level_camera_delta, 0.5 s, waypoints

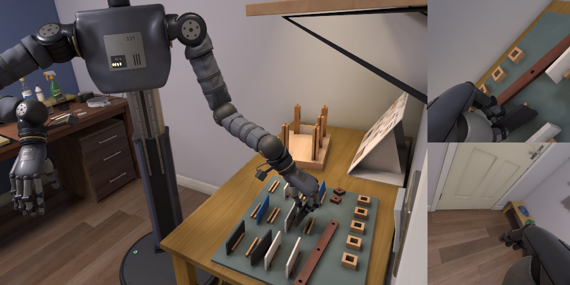R -467 412 640, 0 100 0, 12 0 -99, 96, tips 15 -12 123, 21 106 124, 4 106 125, -13 107 122, -28 104 102. L 227 593 747, 9 99 12, -80 0 60, 2, tips 14 -38 125, 24 -55 126, 6 -56 126, -10 -40 62, -21 -40 56. Base. Camera 664, -4 42 91, 100 9 0

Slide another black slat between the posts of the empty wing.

R500500500 L510467546501475500498t501491497i499504499m500504498r500499498l501499498
